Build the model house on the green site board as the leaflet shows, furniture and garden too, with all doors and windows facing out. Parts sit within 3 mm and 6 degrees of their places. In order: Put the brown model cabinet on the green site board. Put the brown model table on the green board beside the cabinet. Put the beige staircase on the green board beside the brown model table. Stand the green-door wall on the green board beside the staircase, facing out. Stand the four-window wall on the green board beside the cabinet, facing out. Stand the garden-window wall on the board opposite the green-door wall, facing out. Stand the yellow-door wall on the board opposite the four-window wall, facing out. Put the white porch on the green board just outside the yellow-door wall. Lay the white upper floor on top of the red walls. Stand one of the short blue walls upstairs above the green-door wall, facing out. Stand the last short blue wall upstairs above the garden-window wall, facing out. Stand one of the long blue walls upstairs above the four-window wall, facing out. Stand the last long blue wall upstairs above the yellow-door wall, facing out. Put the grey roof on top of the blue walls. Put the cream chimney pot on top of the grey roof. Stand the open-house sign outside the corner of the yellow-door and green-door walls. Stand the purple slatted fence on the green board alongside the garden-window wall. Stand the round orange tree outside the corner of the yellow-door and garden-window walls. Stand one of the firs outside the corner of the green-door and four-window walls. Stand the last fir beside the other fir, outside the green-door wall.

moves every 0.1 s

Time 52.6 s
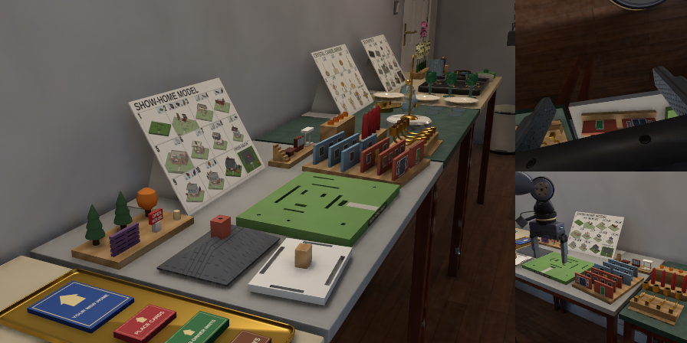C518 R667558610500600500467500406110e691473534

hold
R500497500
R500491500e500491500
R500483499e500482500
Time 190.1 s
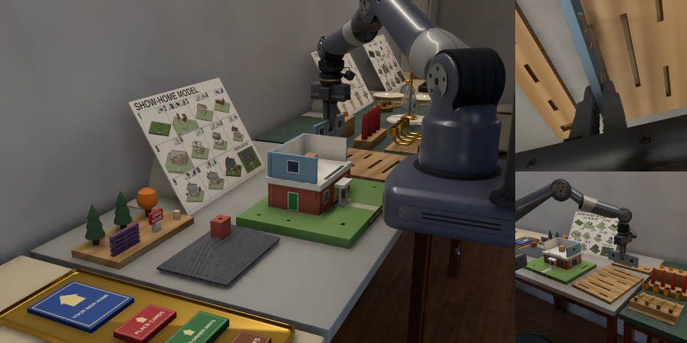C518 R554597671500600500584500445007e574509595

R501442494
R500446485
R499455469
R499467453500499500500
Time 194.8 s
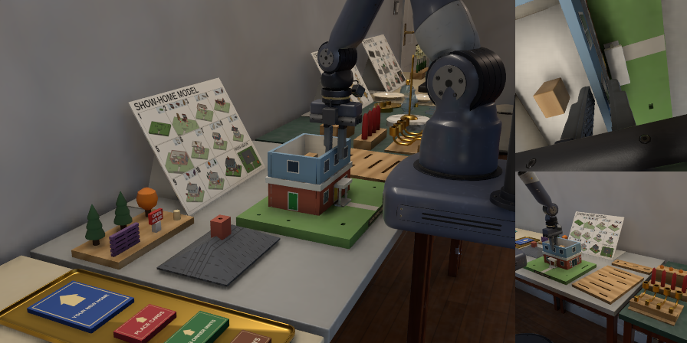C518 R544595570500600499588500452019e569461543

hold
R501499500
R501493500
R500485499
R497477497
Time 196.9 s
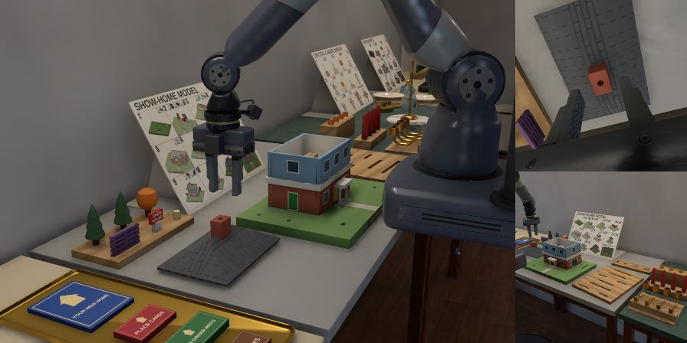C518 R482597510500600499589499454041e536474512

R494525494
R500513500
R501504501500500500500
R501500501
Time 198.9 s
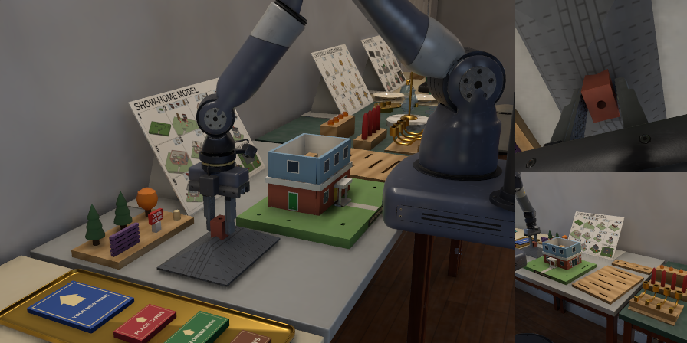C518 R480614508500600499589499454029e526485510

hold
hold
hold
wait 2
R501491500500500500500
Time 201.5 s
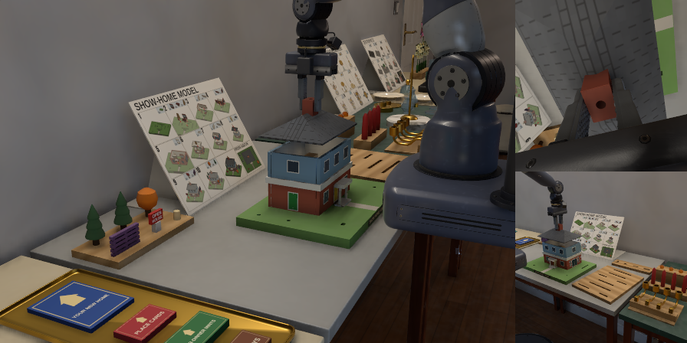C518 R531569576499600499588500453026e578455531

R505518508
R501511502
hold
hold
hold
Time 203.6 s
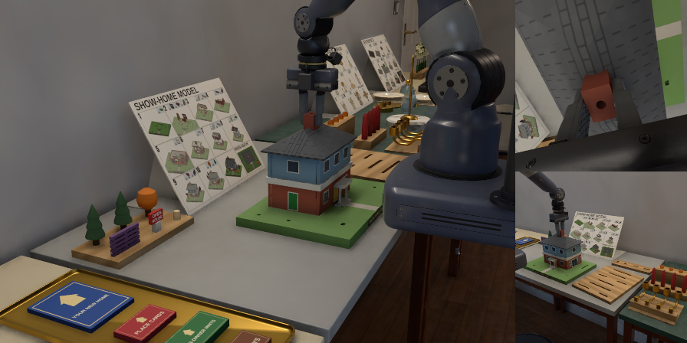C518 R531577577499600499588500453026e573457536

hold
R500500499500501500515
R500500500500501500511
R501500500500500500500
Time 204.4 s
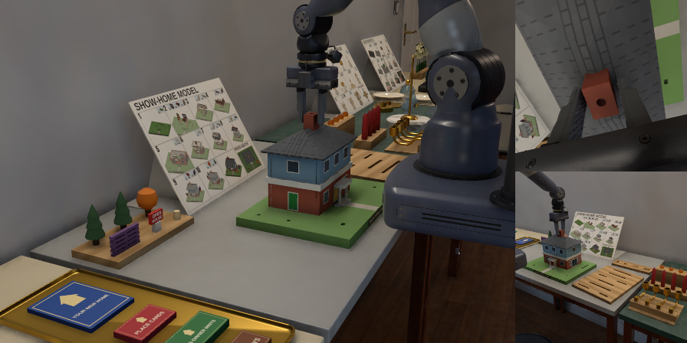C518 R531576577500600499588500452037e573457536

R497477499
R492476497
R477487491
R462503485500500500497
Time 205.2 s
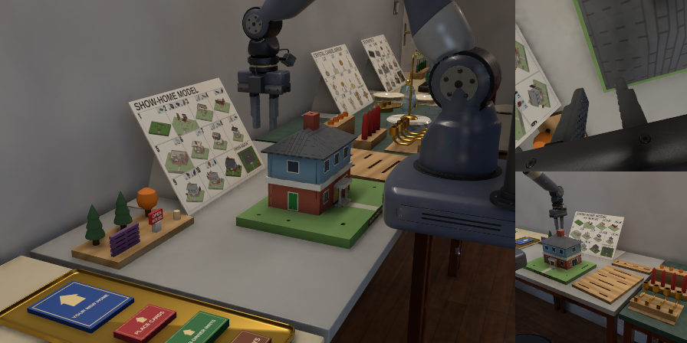C518 R501578566501600500588499452032e558462535

R447529480
R447529480
R446529480499499501500
R447529480
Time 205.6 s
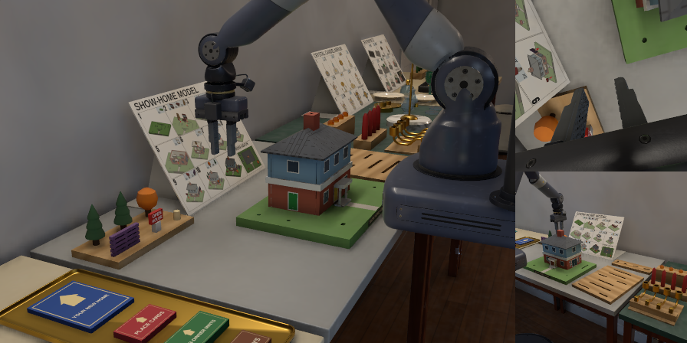C518 R477590557501600499588498453032e539475536

R449531480
R451534481
R457538484
R465542487
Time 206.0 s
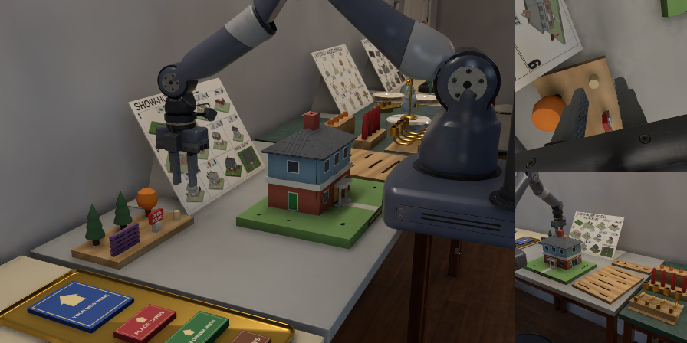C518 R458604550501600499588498453032e522494533

R480536492
R493525497
R499512500
R501504501
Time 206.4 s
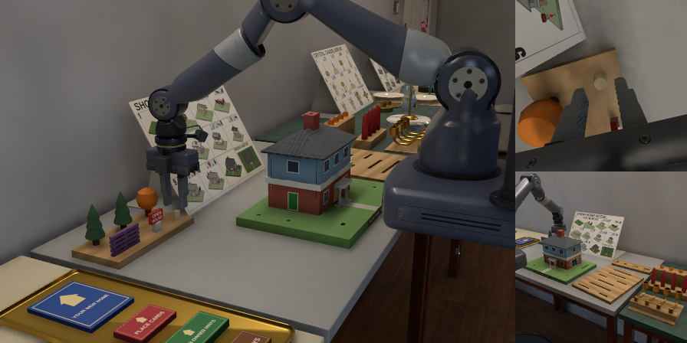C518 R452616548501600499588499453032e516504533

hold
hold
hold
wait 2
R502498501
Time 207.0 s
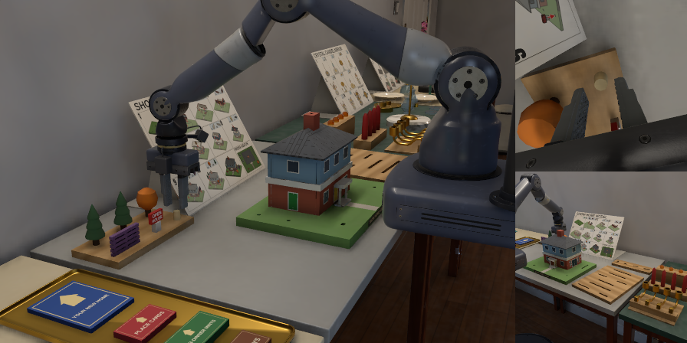C518 R452616548500600499588499453032e516504533

hold
hold
hold
R501508500
R501516500501500500492
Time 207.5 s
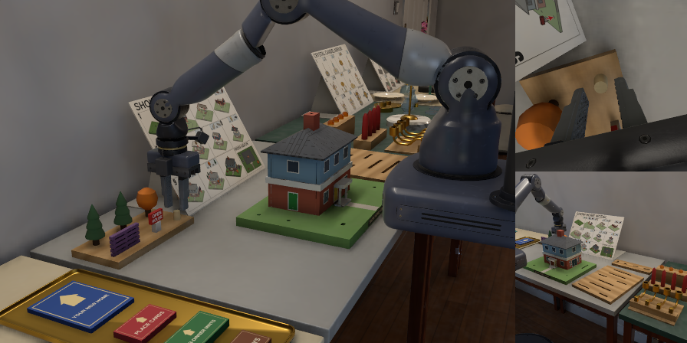C518 R453618548501600499588499453032e516505533

R501517500
R501513500500500501500
R501506500
hold
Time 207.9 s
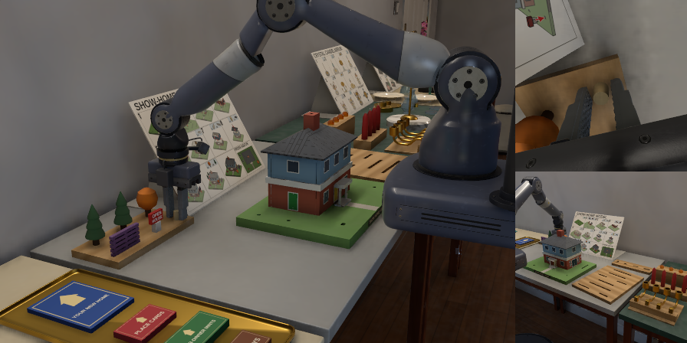C518 R453623548500600499588500453024e514508533

hold
R501499500500500500476
hold
hold
hold
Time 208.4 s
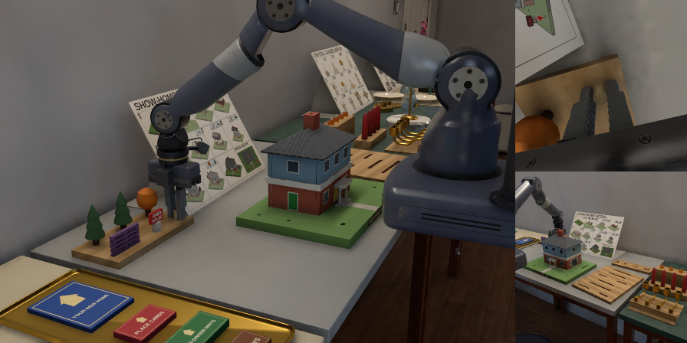C518 R453623548500600500588500453015e514508533

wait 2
R501494500
R502488501
R505480502
R510471504
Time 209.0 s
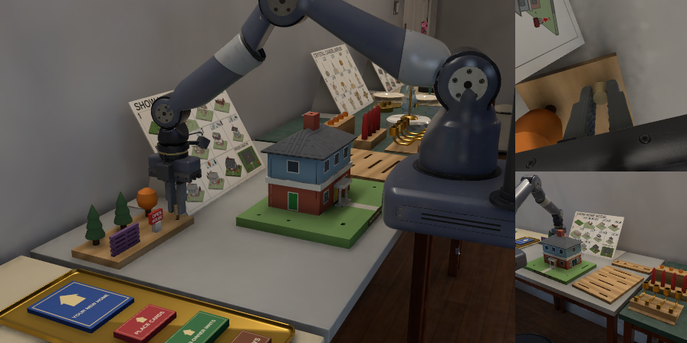C518 R453618548500600500588500453015e516505533

R523463509
R535459514
R543459516
R546461517
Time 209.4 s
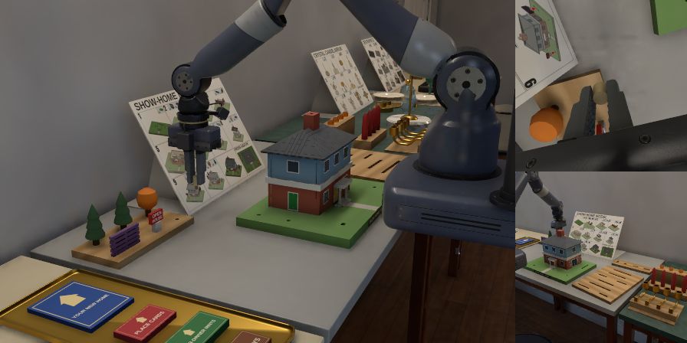C518 R464604553499600500588500453015e527487535

R547464517
R548464518
R549464518
R549464518
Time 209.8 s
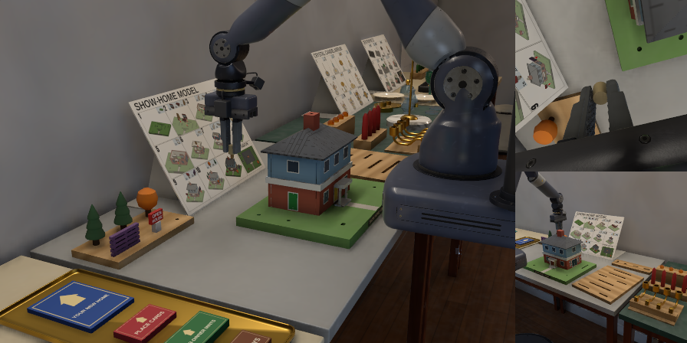C518 R487586561499600499588500453015e545471536

R548465518
R548465518
R548465518
R549465518
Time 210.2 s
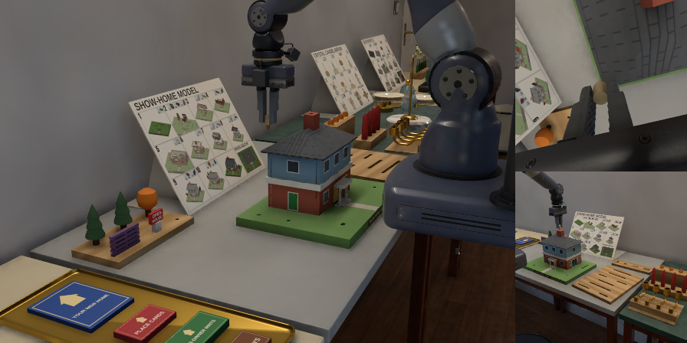C518 R508571568499600499588501453015e564459534

R548468519
R546472519
R538484515
R528497511
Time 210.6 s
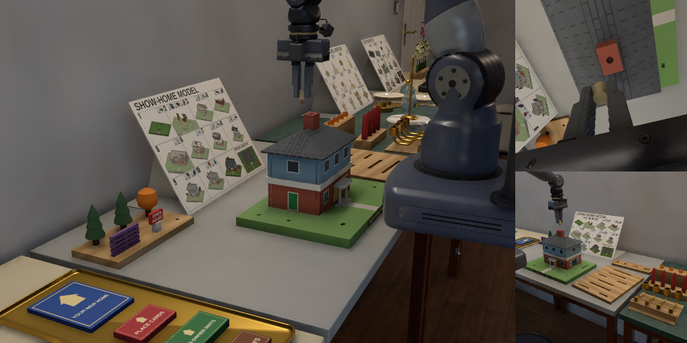C518 R527560575499600499588501453015e579454529

R516508506
R506513502
R501509501
hold
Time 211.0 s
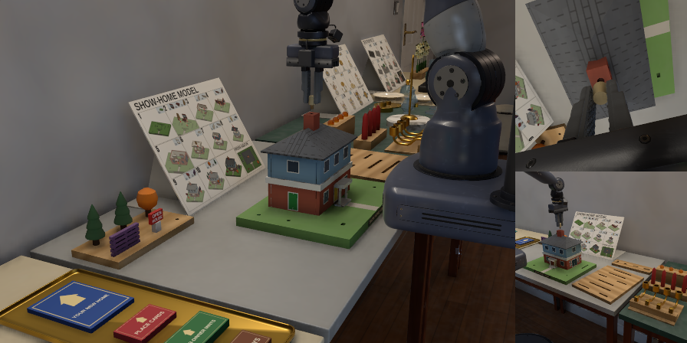C518 R531564577500600499588500453015e579454530

R501500500
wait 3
R500500500
hold
hold
R500500500
hold
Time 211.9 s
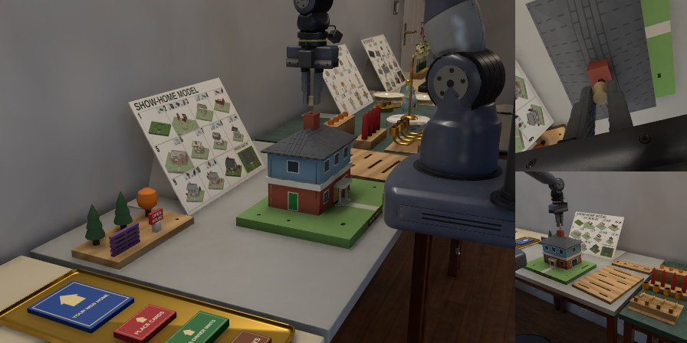C518 R531564577500600500588500453015e579454530

hold
R500501499
R501503499
R501505499499501500500
R501505500
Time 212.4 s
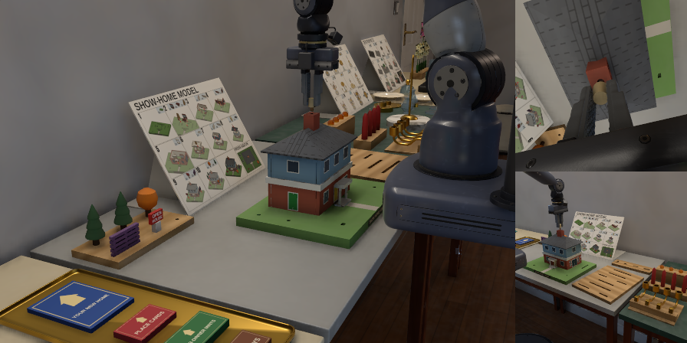C518 R531565576500600499588500453015e579455531

R500505500
R500505500
R501506500
R501505500
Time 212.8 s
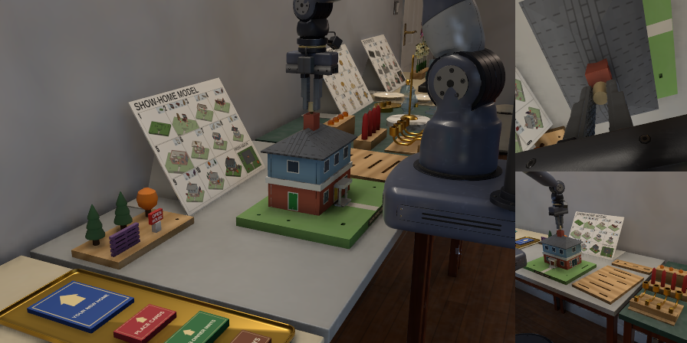C518 R531568576500600499588500452015e577455532

R501505500
hold
R500501500
hold
hold
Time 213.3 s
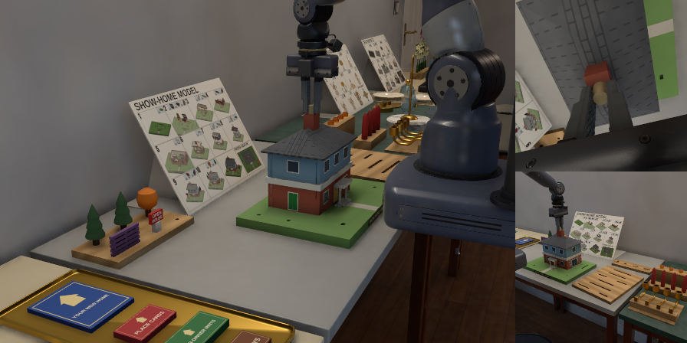C518 R531569576500600499588500452015e577455533

R500500500500500500515
R500500500500500500512
hold
R501500500
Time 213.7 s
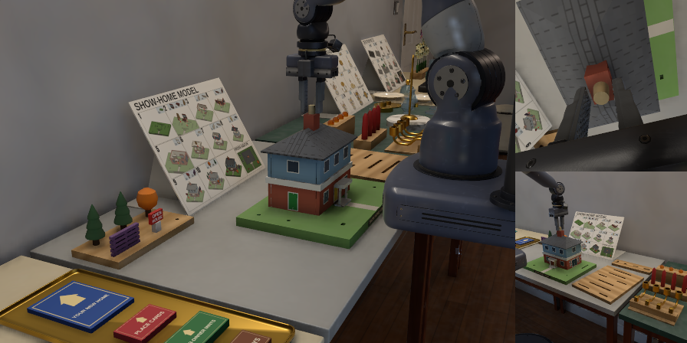C518 R531569576500600499588500452027e577455533

R501496500
R501488500
R497482499
R491482495
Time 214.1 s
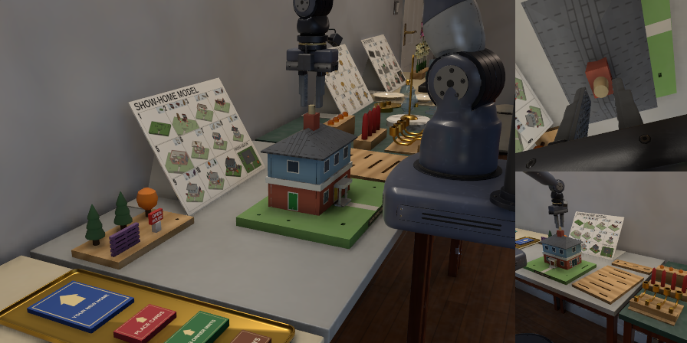C518 R530565576500600499588500452027e579454531

R480488489501500500500
R466500482502500499500
R456512476503500499503
R452519475504500498500
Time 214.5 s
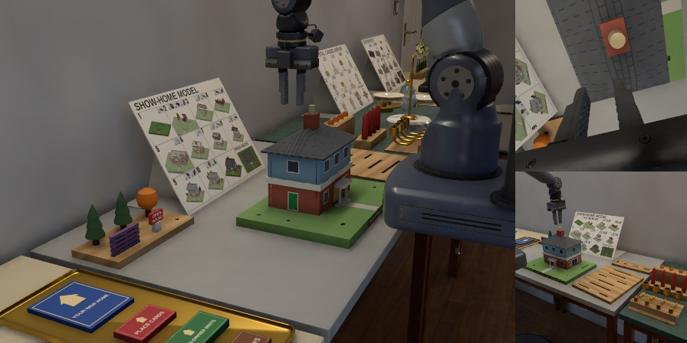C518 R517564569501600502588500452030e572456530

R452522475504499498493
R452525474505499498500
R453524475505500498500
R452524475505500498500
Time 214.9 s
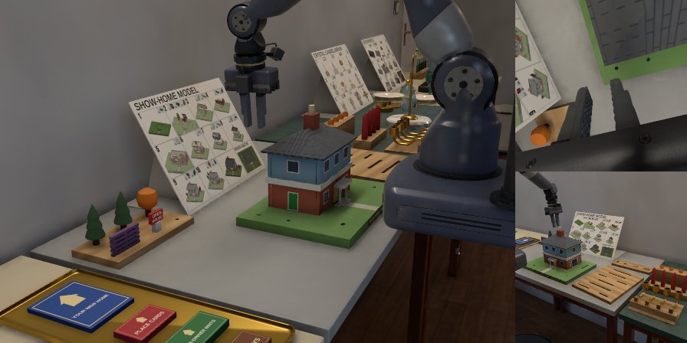C518 R495574558506599509588499453023e553464530

R453524475505500498500
R453525475506500498500
R452525475506500498500
R453524475505500498500
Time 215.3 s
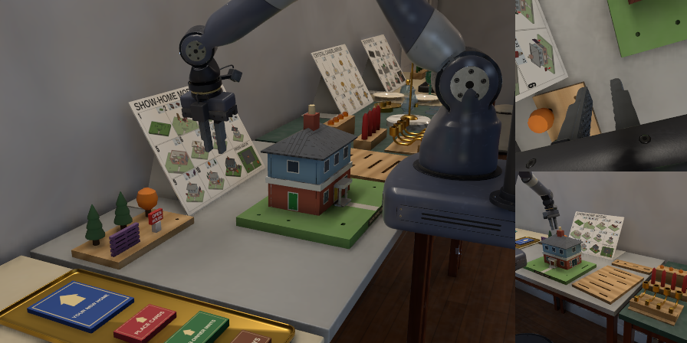C518 R474585547510598518588499452023e534477525

R453524475505500498500
R453526476505499498500
R457528477504499498500
R461532479503500499500
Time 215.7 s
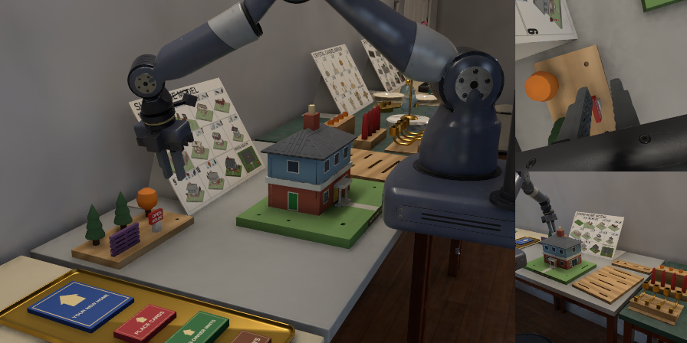C518 R453597537515596525588499453023e517498518

R471530485
R485525492
R496515498500500501500
R500507500
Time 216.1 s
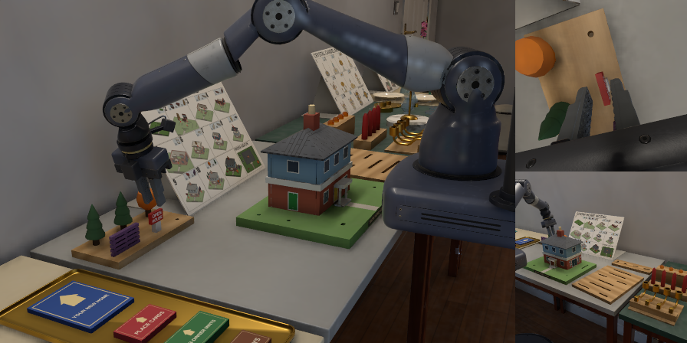C518 R444608532515595526588499453023e510513515

hold
hold
hold
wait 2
R502498501
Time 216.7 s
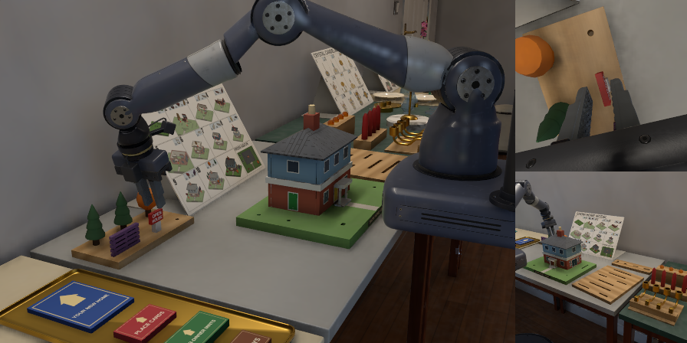C518 R444608532515595526588500453023e510513515

hold
hold
hold
R501505500
R501512500
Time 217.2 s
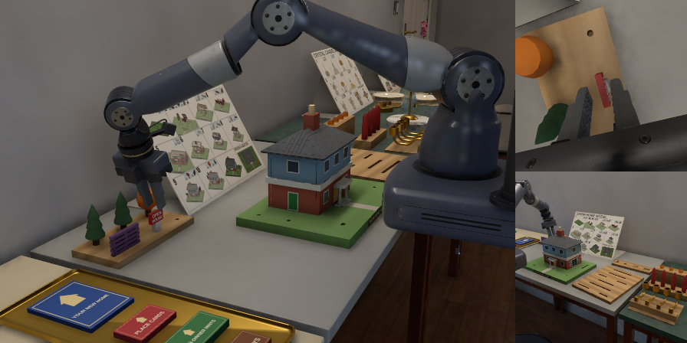C518 R444609532515595526588500453023e510513515

R501516501
R502516501500500500492
R502512501
R501509500
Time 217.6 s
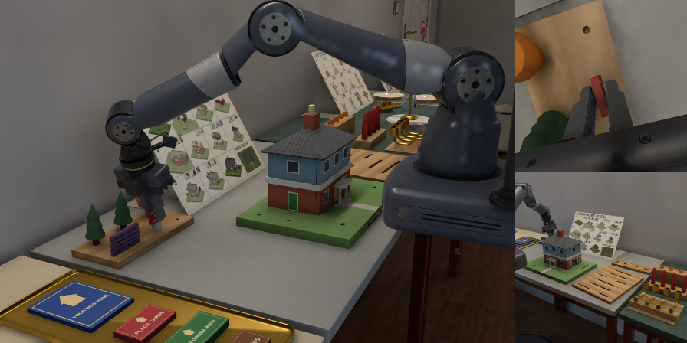C518 R445617533515595526588499453015e509517515

hold
R501500500
R501499500500500500485
hold
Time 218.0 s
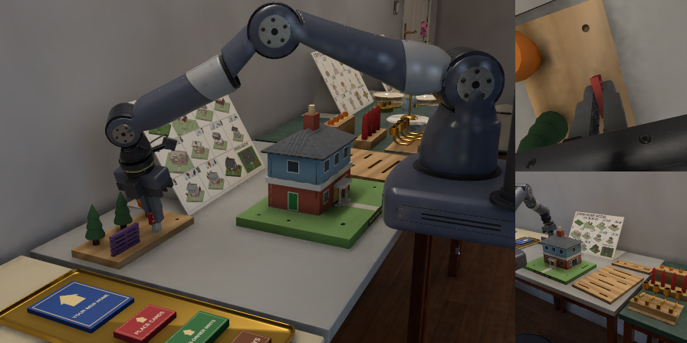C518 R444617532515595526588499453008e509518515

hold
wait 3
R502495501
R502489501
R506481501
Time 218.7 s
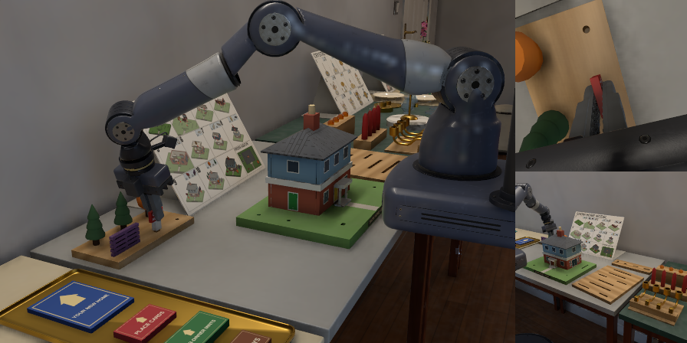C518 R445616532515595526588499453007e509517515

R513477501
R530477502
R546481502
R556486503
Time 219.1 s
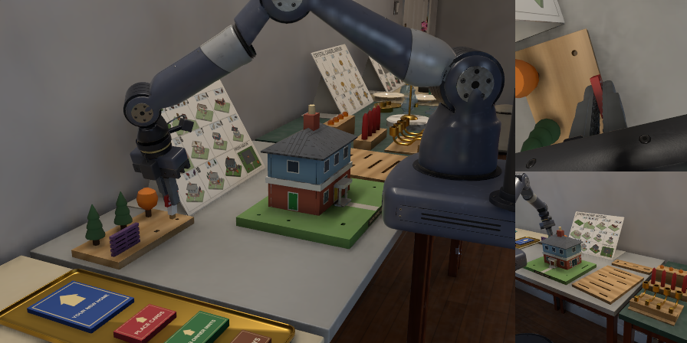C518 R456607533515595526588500453007e516500515

R561491503500500500500
R561495503
R561496503
R561496503
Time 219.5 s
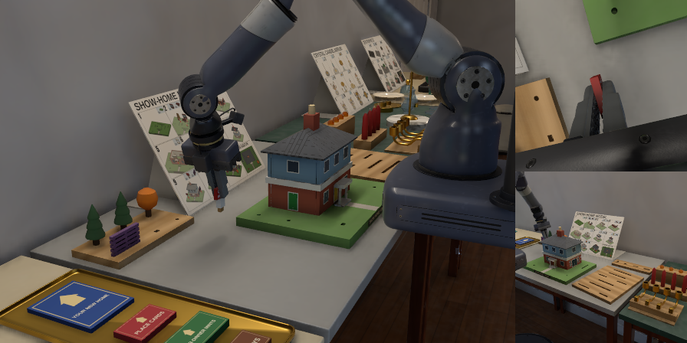C518 R479604534514595527588500453007e527483516

R561496503
R561496503
R560497503
R561497504501501499500
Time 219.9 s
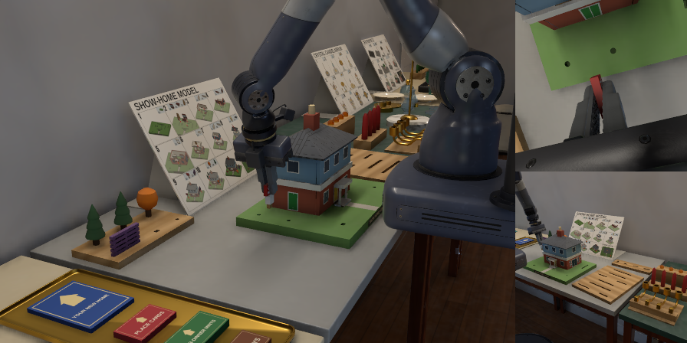C518 R509603535514595527588500453007e538472517

R561497504
R561499503
R559502502
R551509502
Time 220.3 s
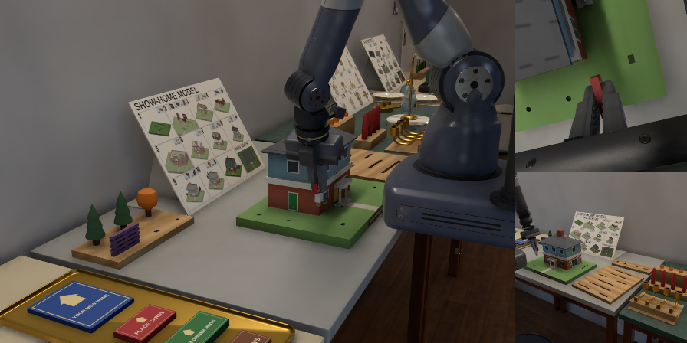C518 R535603536515595528588501452007e547466517

R538516502
R522518500499500499500
R508516499
R502510500
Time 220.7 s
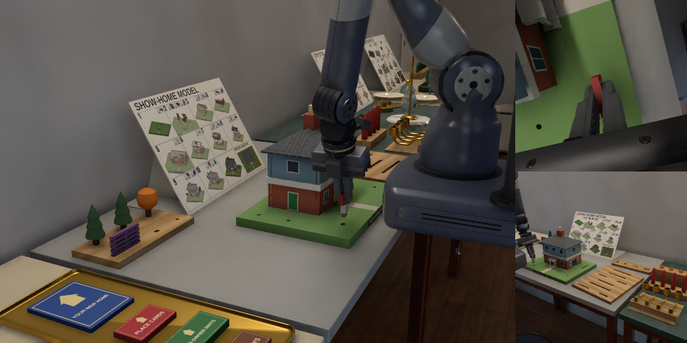C518 R546610536515595528588500452007e540471519

hold
hold
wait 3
R500500501
hold
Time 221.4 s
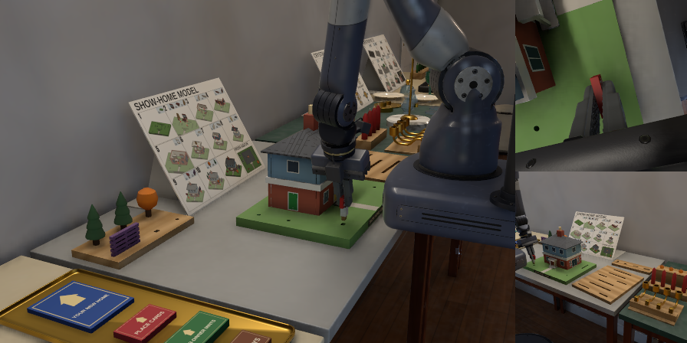C518 R545611536515595528588500452007e539471519

hold
hold
R500501500
R500503500
R501505500500501500500
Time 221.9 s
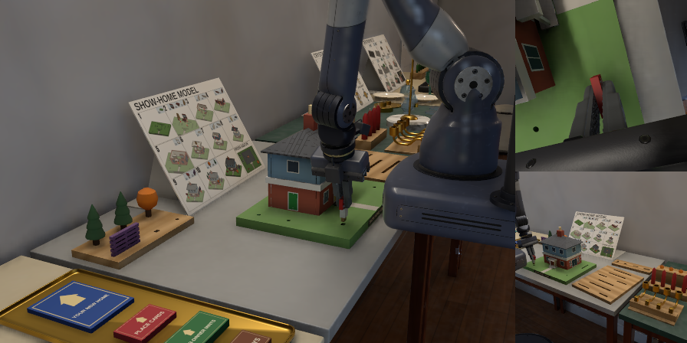C518 R545612536515595528588500452007e539472519

R501505501
R500505501
R500505500
R501505500
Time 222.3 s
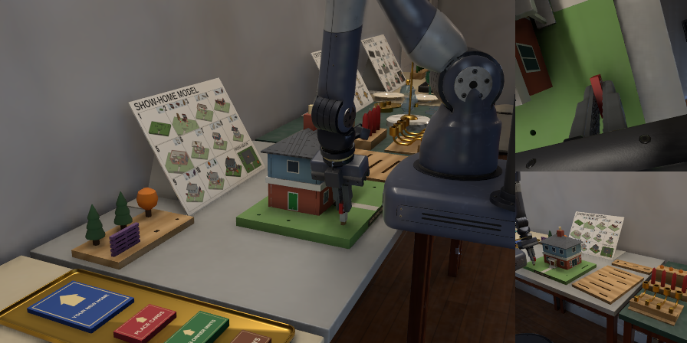C518 R545614536516595527587500451007e536474520

R501506501
R501505501
hold
hold
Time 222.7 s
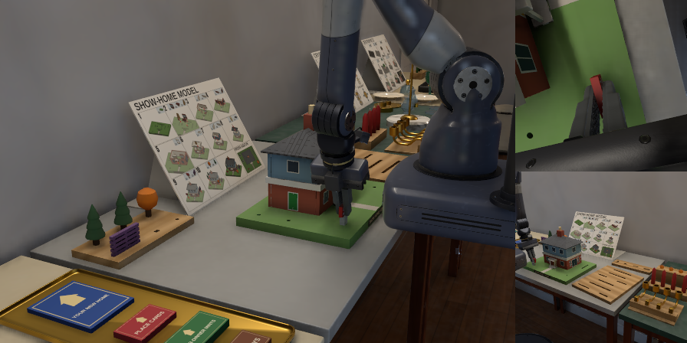C518 R545616536515595527587500451007e534476520

R501500501500500500514
R501500501500500500512
hold
hold
hold
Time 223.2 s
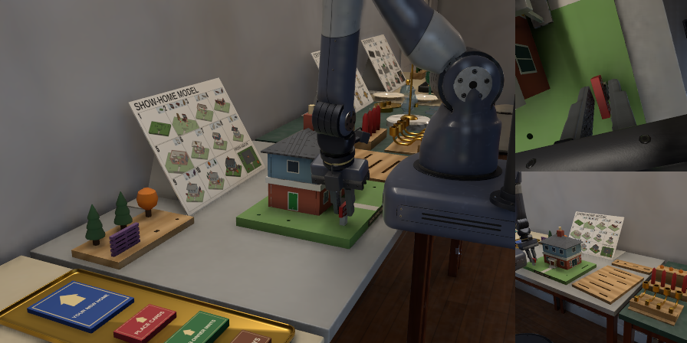C518 R545616536515595527587500451019e534477520

R500495500
R500486500
R497478500501500501504
R491473499501501501513
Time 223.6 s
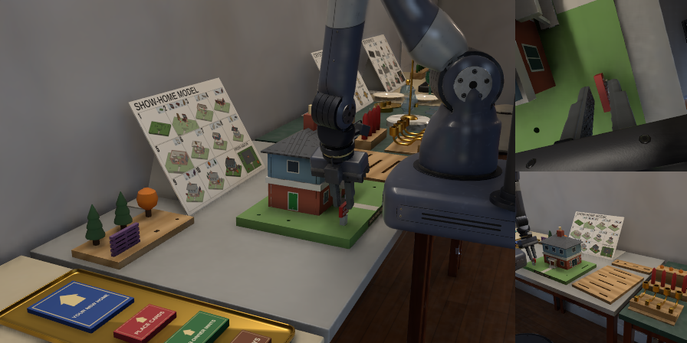C518 R544611536515595528587501451020e540471519

R477475495500504502500
R460482491500508505523
R451489489501513508500
R449495489501517510533
